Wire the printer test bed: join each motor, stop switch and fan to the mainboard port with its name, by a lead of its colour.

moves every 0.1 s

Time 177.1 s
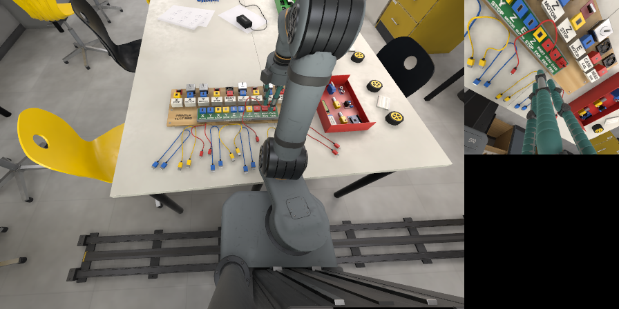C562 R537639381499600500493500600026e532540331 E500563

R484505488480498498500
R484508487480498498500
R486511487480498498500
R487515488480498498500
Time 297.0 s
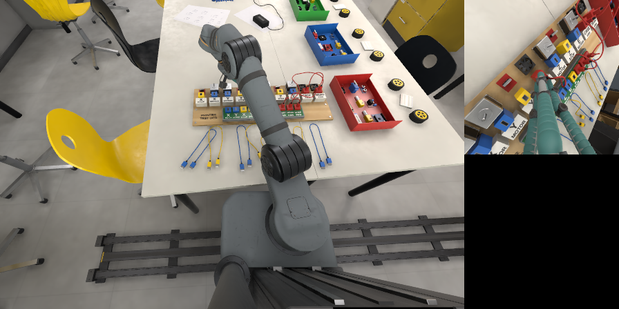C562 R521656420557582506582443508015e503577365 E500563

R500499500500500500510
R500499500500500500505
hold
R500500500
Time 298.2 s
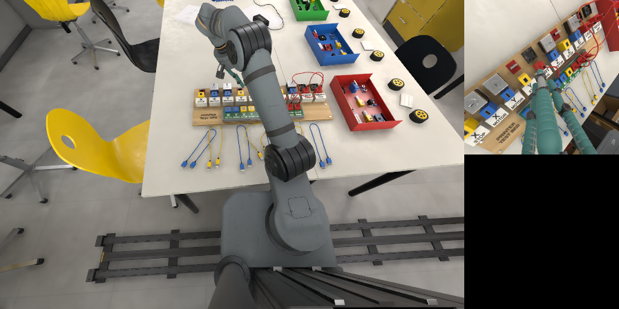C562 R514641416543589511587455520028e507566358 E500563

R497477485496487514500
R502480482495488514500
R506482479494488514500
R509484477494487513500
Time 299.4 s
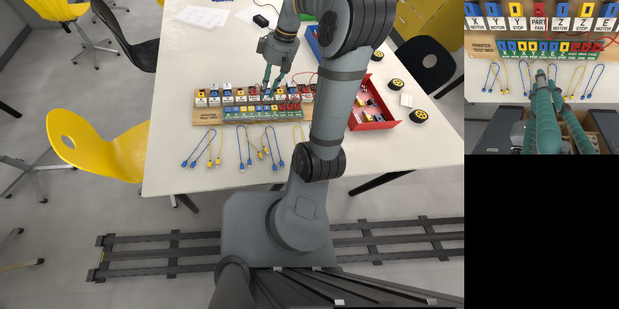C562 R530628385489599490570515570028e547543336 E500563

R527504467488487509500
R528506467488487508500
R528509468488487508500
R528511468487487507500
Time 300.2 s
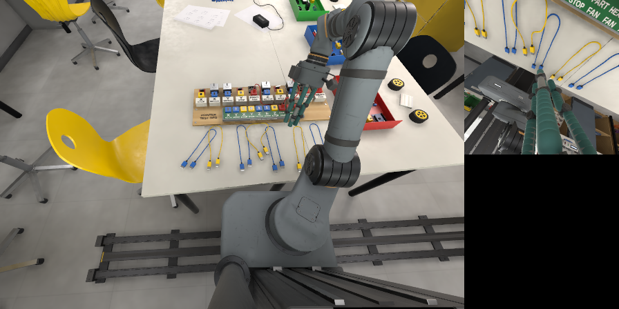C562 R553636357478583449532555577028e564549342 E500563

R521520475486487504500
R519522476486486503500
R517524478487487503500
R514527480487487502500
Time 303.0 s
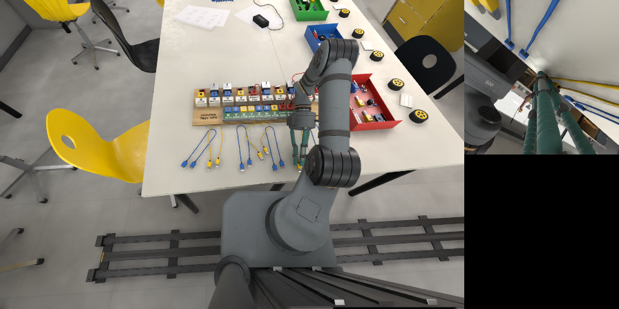C562 R566667329497550413502587550018e566579366 E500563

hold
hold
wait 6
R500498501
R500493501501501500500
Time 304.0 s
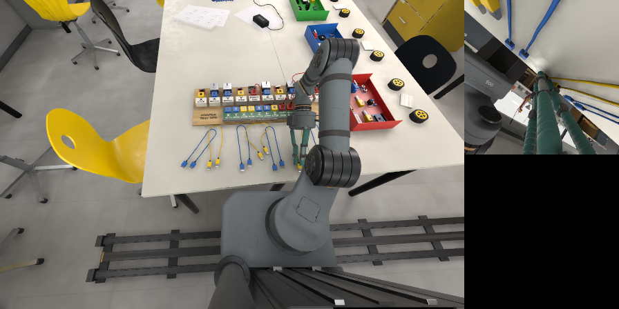C562 R566666329497550414502587550018e566578365 E500563

R500485500504504500500
R501480500507507499500
R502477501509510499500
R502476503511512499500
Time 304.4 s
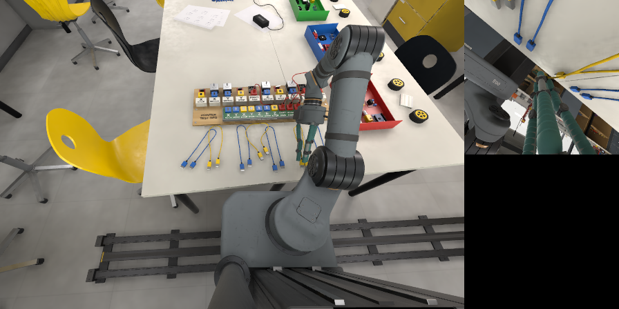C562 R567657330488560421509580559018e570567357 E500563

R501477505513513498500
R500478506513513497500
R498480508513514496500e509471460
R497482510513514495500
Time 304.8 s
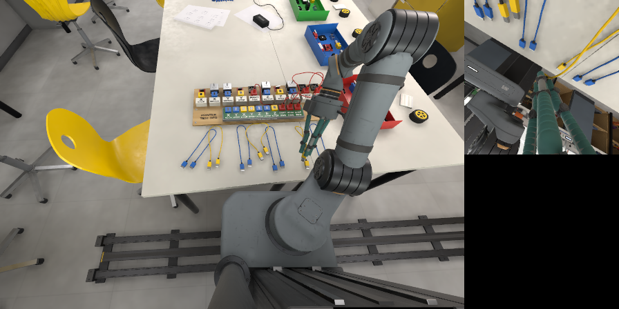C562 R567649332478576439527565571018e575551340 E500563

R497483512512514495500
R496484515512514495500
R494486516512513494500
R494487518512513493500
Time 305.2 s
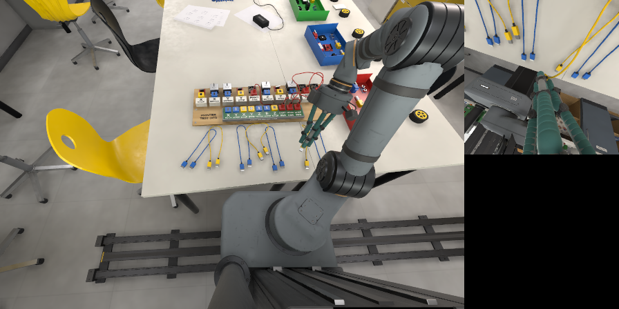C562 R565642339475588459547548574018e574542325 E500563

R493488520511513492500
R493490522511514492500
R492492523511514491500
R491493525511513491500
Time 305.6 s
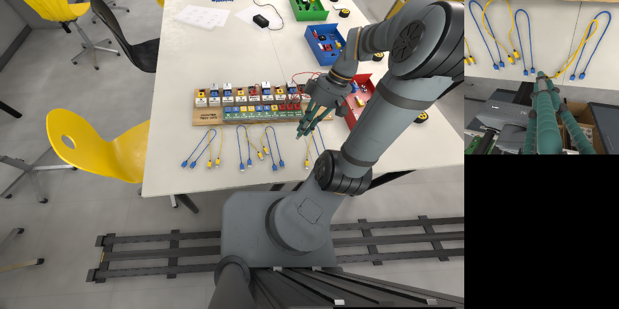C562 R562638348481596479567528569018e569538315 E500563

R490494526510513490500
R490496527509514490500
R490498529509514489500
R489499530509513488500
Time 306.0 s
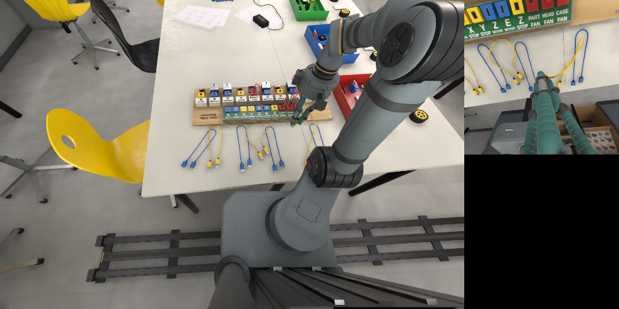C562 R557637360494600495582507556018e562536312 E500563

R488501531508513488500
R488503531507514488500
R489504531507514488500
R488505531506513487500
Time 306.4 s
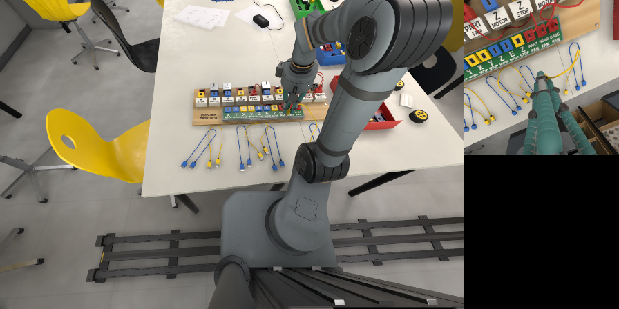C562 R553638374513599504591486539018e552537318 E500563

R488507530505513486500
R488510531505514486500
R488512531504514486500
R489512529504513486500
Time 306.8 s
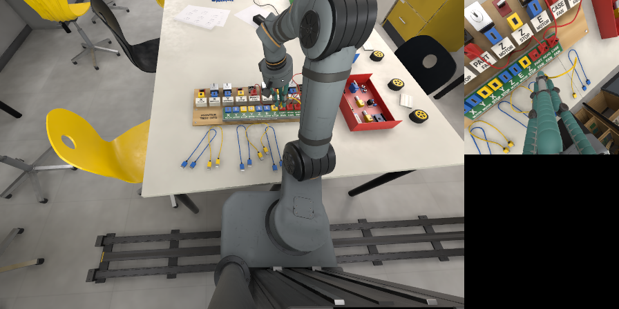C562 R548642387534594505592466519018e539541334 E500563

R489514527503513486500
R490514523502512487500
R493511517501509490500
R495508511501506493500
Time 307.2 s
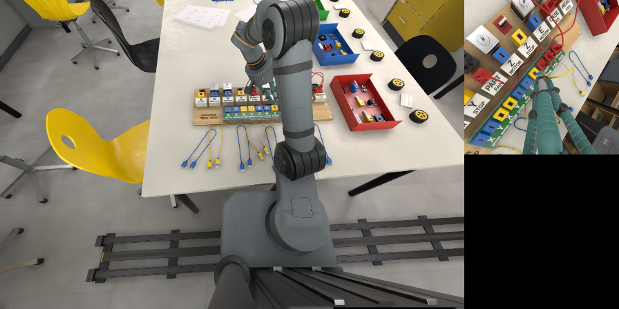C562 R544647396549587500587451504018e525551348 E500563

hold
R499501501501500499500
hold
R500500500500500500500
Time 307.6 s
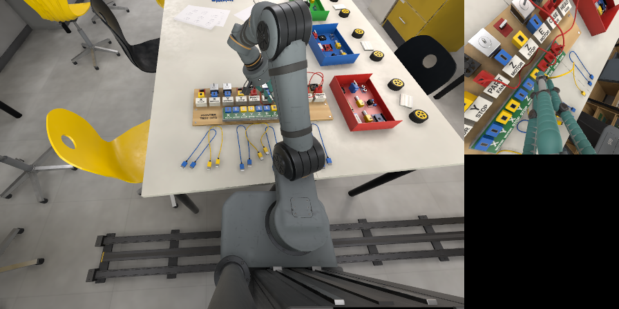C562 R543647397551586501586449502018e523553351 E500563

hold
hold
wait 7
R501506500500499498500
R502512500500499497500
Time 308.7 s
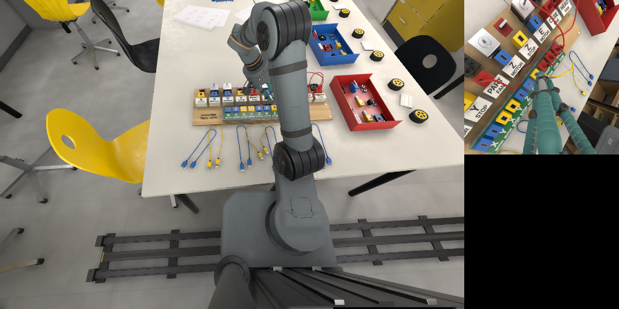C562 R543648397552585501585448502018e522553351 E500563

R501514500500499497500
R500512500
R501508499
R501506500
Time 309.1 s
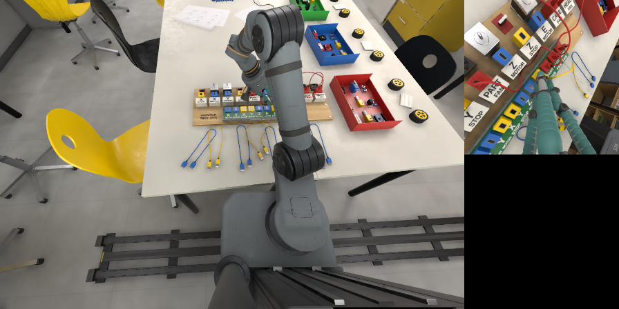C562 R544653397555584501584445503018e521556353 E500563

hold
hold
hold
hold
R501503500
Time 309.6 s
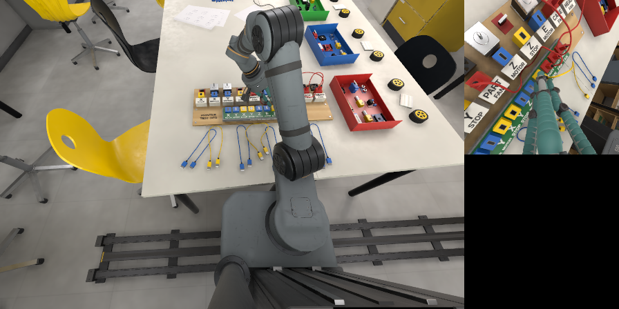C562 R544654397555584501584445503018e521556354 E500563

R501506500
hold
hold
hold
R500504499
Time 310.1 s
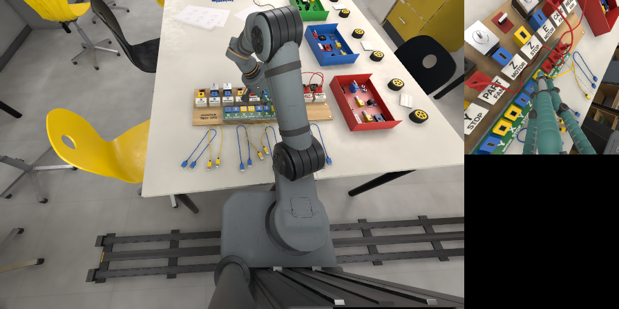C562 R544655397555584501584445503018e520557354 E500563

R500505499
R500506499
hold
R500505499499500501500
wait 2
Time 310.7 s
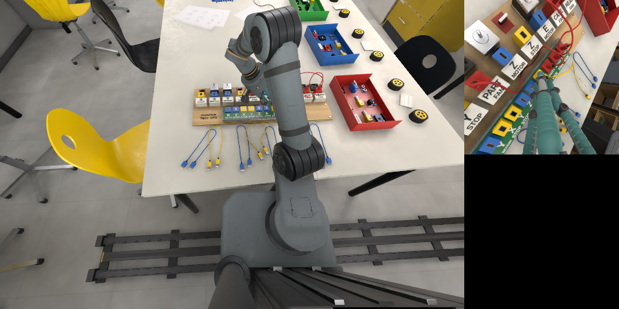C562 R544655398555583502583445503018e520557354 E500563

R500506499
R500508499
hold
hold
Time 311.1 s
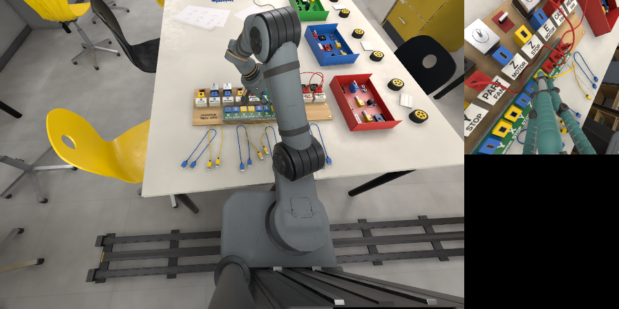C562 R544656398555583502583444503018e520557355 E500563

hold
R501502499
R501500500
hold
hold
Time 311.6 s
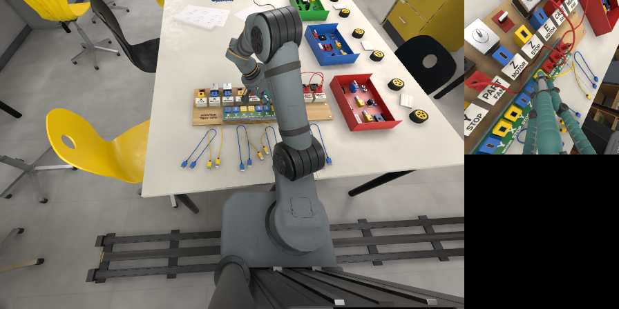C562 R544656397554584501584445503018e520557354 E500563

hold
hold
R501500499
R502500499
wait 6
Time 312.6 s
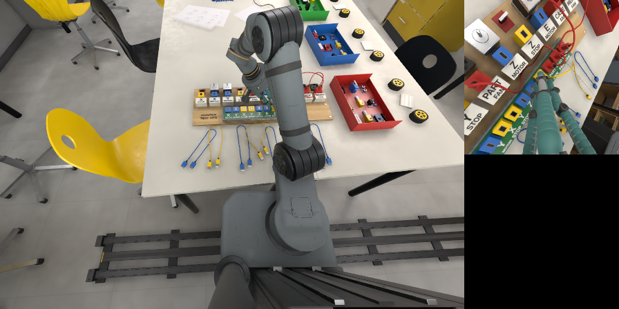C562 R544656397554584502584446503018e521557354 E500563

R502500500500500499510
R502500500500500499505
hold
hold
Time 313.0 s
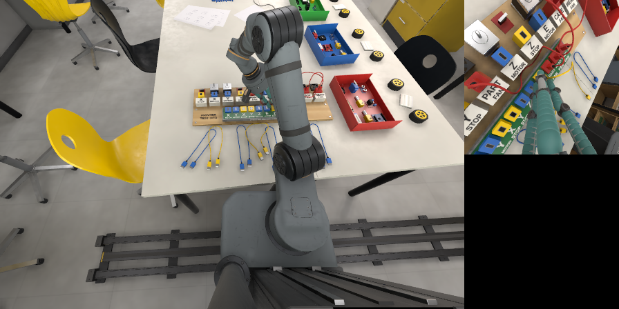C562 R544656397554584502584446503023e521557354 E500563

hold
R499499499
R497495499499500501500
R497493500500500505500
R499494501500500510500
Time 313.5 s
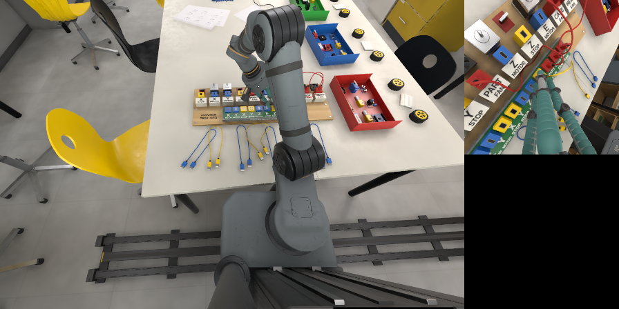C562 R543654397553585501585447504023e522555353 E500563

R503496501499500515500
R505497501499500517500
R506498501500500517500
R505498501500500517500
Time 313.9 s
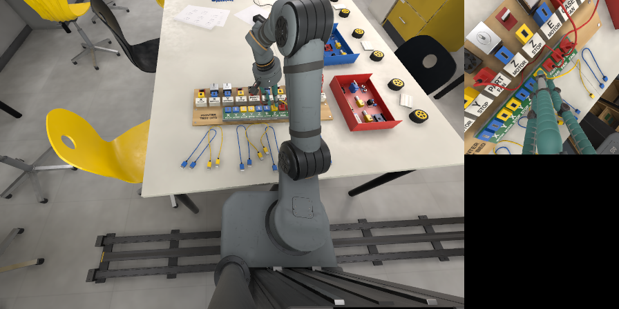C562 R545653397531595501595469504023e533550349 E500563

R505497501499500518500
R506497502499500518500
R505497502500500516500
R504498501500500512500
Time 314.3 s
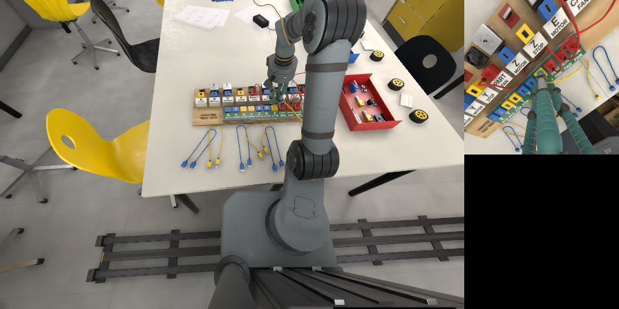C562 R547652397507600500600493504023e546549347 E500563

R502499500500500507500
hold
hold
hold
